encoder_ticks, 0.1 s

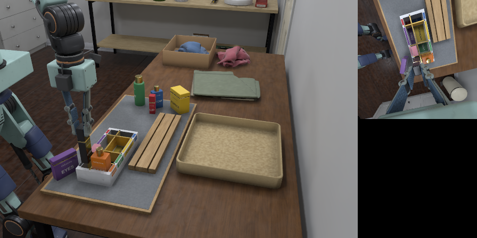R joints 20 31 -6 102 4 47 -116, 478 -207 961, 0 0 -100, 100 -4 0, 21. Torso joints 385. Camera 866 -873 1420, -16 85 -51, 98 20 2
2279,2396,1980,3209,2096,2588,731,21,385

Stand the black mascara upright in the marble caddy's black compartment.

2279,2398,1980,3211,2097,2582,732,17,385
